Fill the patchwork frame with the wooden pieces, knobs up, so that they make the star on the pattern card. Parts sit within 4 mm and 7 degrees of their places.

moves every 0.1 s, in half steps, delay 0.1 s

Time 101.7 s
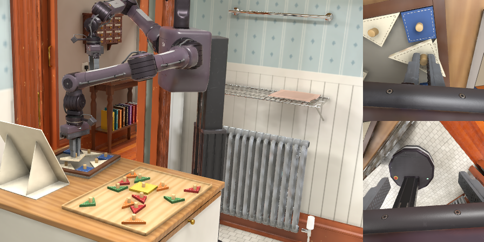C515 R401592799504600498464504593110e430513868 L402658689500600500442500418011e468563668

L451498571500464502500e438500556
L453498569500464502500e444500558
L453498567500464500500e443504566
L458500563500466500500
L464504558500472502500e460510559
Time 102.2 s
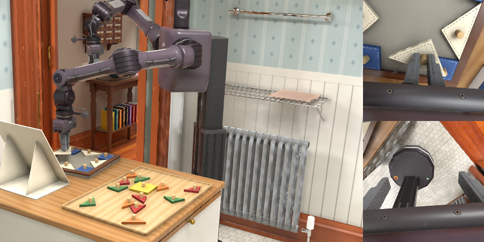C515 R401593799504600498464504593110e430513868 L387658710500600500477500403011e452562683

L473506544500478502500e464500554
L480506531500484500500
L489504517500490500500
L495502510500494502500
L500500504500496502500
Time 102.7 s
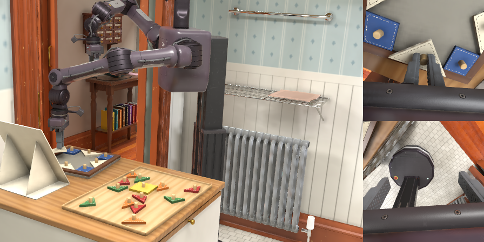C515 R401593799504600497464504593110e430513868 L380660719500600500493500400011e445564695

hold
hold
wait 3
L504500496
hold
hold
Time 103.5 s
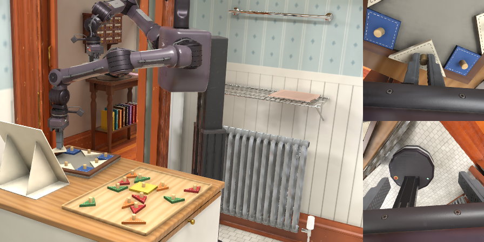C515 R401592799504600497464504593110e430513868 L380660719500600500495500400011e445564695

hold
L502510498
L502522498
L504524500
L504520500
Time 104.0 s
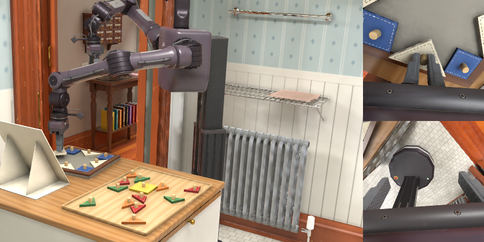C515 R401592799504600497464504593110e430513868 L380663719500600500495500400011e445566695

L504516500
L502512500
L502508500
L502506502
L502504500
